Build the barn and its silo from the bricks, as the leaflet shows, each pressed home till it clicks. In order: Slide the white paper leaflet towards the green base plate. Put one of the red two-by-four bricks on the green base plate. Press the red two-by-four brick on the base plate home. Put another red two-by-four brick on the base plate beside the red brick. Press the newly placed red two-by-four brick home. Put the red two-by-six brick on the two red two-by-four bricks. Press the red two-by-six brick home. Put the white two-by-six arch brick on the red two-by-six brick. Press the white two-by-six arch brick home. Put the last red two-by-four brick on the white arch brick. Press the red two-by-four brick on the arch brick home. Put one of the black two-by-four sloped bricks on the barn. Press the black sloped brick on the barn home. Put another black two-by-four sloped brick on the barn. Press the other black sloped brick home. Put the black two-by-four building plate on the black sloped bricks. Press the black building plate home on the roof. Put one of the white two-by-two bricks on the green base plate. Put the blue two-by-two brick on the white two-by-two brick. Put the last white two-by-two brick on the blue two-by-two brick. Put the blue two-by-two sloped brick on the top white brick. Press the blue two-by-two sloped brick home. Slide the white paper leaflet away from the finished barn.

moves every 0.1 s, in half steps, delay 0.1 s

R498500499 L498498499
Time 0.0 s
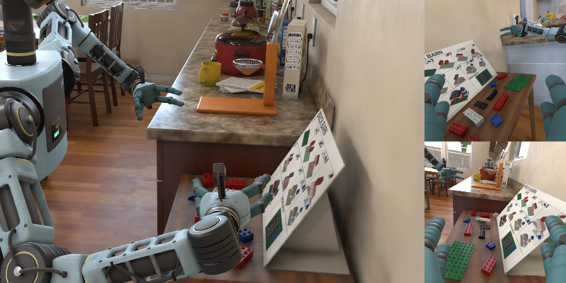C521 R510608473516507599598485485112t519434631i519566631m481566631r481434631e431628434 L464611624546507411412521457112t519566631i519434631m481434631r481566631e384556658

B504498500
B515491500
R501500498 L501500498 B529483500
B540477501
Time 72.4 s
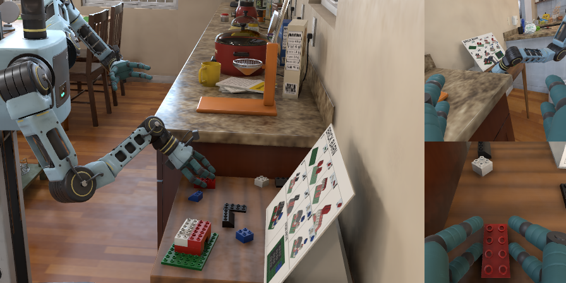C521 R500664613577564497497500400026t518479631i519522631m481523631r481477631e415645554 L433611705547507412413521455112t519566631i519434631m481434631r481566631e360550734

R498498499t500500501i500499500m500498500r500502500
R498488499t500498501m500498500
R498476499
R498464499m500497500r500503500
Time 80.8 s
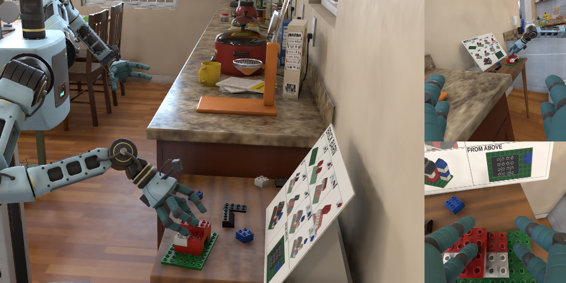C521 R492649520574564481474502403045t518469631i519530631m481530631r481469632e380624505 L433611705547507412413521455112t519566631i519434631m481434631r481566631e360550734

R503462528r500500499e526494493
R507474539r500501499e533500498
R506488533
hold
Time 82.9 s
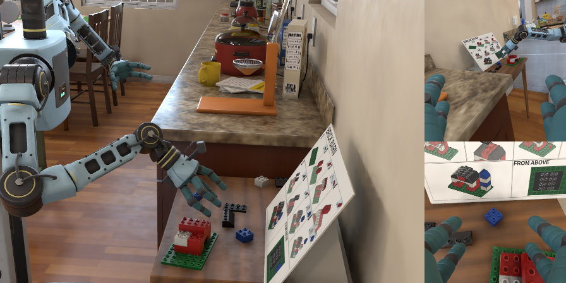C521 R508647544576565489486500401076t518454631i519546631m481546631r481454631e404631513 L433611705547507412413521455112t519566631i519434631m481434631r481566631e360550734

R558536578501482498500
R541528557501486498500
R522518533
hold
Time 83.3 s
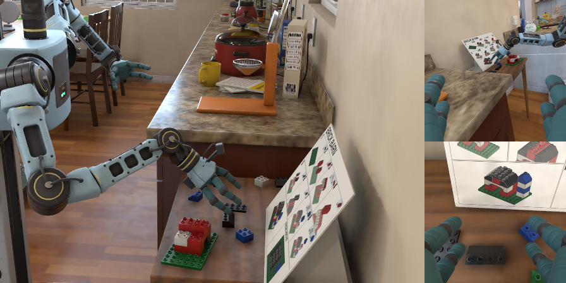C521 R517653557576564497496500400076t518454631i519546631m481546631r481454631e412633520 L433611705547507412413521455112t519566631i519434631m481434631r481566631e360550734

R502502504
R500500500500498500500
hold
hold
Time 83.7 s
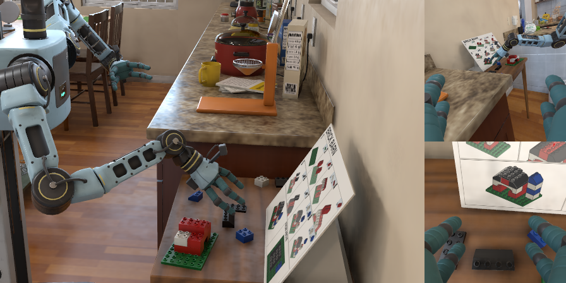C521 R518653558577564498497500400076t518454631i519546631m481546631r481454631e412634521 L433611705547507412413521455112t519566631i519434631m481434631r481566631e360550734

hold
R497512500500502500500
R494526501500504500500
R495544503500506500500
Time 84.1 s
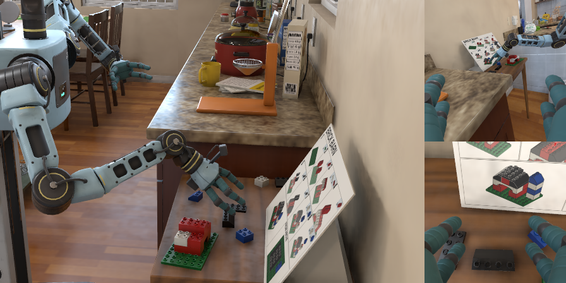C521 R518655558576564497497500400076t518454631i519546631m481546631r481454631e412634521 L433611705547507412413521455112t519566631i519434631m481434631r481566631e360550734

R495554503
R496548502
R496536499t500506500i500493500m500494500r500505500
R497520497t500512500i500488500m500488500r500511500
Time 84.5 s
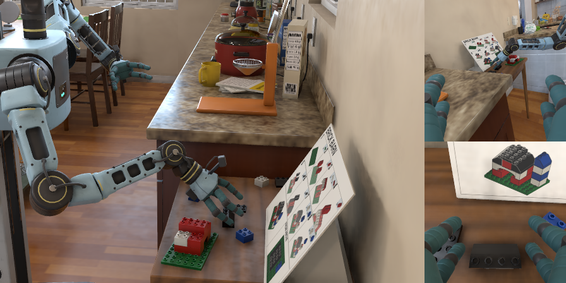C521 R518663559576564496495500400074t518455631i519545631m481545631r481454631e410636523 L433611705547507412413521455112t519566631i519434631m481434631r481566631e360550734

R498512499t500512500m500488500
Rt500505500i500495500m500495500r500504500
Rt500501500i500497500m500497500r500502500
Rt500507499i500488498m500486498r500513498
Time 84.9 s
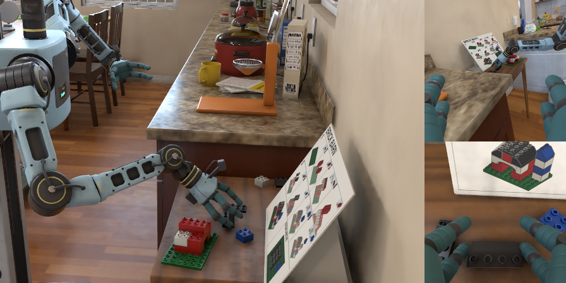C521 R518664559576564496495500400055t518465631i519536631m481538631r481461632e409637524 L433611705547507412413521455112t519566631i519434631m481434631r481566631e360550734

Rt500514497i500477495m500475495r500524495
Rt500517496i500474493m500470493r500530493
R498498499t500495501i500507502m500496500r500504500
R498488499r500505500
